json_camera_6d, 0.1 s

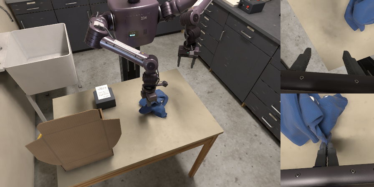R 49 60 1101, 0 67 74, 34 70 -63, 2. L 272 -171 1137, 0 67 74, -98 -13 12, 69. Base. Camera 1759, 0 -67 -74
{"right": {"position": [0.049, 0.060, 1.101], "rotation": [0.941, -0.248, 0.230, 0.338, 0.696, -0.633], "gripper": 0.002}, "left": {"position": [0.272, -0.171, 1.137], "rotation": [-0.178, 0.726, -0.664, -0.984, -0.133, 0.118], "gripper": 0.069}, "base": [0.000, 0.000, 0.000]}

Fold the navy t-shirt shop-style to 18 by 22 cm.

{"right": {"position": [0.039, 0.062, 1.073], "rotation": [0.941, -0.247, 0.231, 0.338, 0.697, -0.633], "gripper": 0.001}, "left": {"position": [0.272, -0.171, 1.137], "rotation": [-0.178, 0.727, -0.664, -0.984, -0.133, 0.118], "gripper": 0.069}, "base": [0.000, 0.000, 0.000]}
